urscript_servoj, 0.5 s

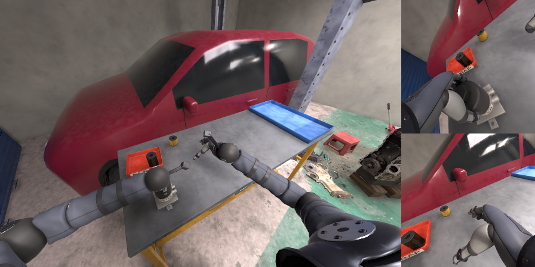R joints 21 41 -28 117 17 -65 97, 586 -200 174, 44 56 -70, 79 -62 1, 96, tips 15 -12 123, 22 106 124, 4 106 125, -12 107 122, -28 104 102. L joints 62 19 -84 107 27 -97 92, 501 10 107, 0 0 -100, -98 -18 0, 70, tips 15 -5 125, 21 -91 125, 4 -91 125, -12 -86 122, -27 -86 110. Torso joints 782. Base. Camera 130 -31 656, 73 -29 -62, -36 -93 0
servoj([0.3741, 0.7153, -0.4858, 2.0494, 0.2929, -1.1292, 1.6856]) # right
rq_move(0) # right
set_thumb([0.015, -0.012, 0.123]) # right
set_index([0.022, 0.106, 0.124]) # right
set_middle([0.004, 0.106, 0.125]) # right
set_ring([-0.012, 0.107, 0.122]) # right
set_little([-0.028, 0.104, 0.102]) # right
servoj([1.0876, 0.3276, -1.4603, 1.8645, 0.4696, -1.7011, 1.6060]) # left
rq_move(68) # left
set_thumb([0.015, -0.005, 0.125]) # left
set_index([0.021, -0.091, 0.125]) # left
set_middle([0.004, -0.091, 0.125]) # left
set_ring([-0.012, -0.086, 0.122]) # left
set_little([-0.027, -0.086, 0.110]) # left
set_torso([0.782])
set_base([0.000, 0.000, 0.0000])

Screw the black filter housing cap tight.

servoj([0.3750, 0.7144, -0.4865, 2.0492, 0.2922, -1.1301, 1.6855]) # right
set_thumb([0.015, -0.013, 0.123]) # right
set_index([0.021, 0.106, 0.124]) # right
set_ring([-0.012, 0.106, 0.122]) # right
set_little([-0.028, 0.105, 0.102]) # right
servoj([1.1172, 0.3832, -1.4885, 1.9005, 0.4974, -1.5807, 1.4993]) # left
rq_move(110) # left
set_thumb([0.020, -0.059, 0.110]) # left
set_index([0.021, -0.058, 0.120]) # left
set_middle([0.005, -0.072, 0.122]) # left
set_ring([-0.012, -0.081, 0.121]) # left
set_little([-0.027, -0.086, 0.109]) # left
set_base([0.000, 0.000, 0.0004])
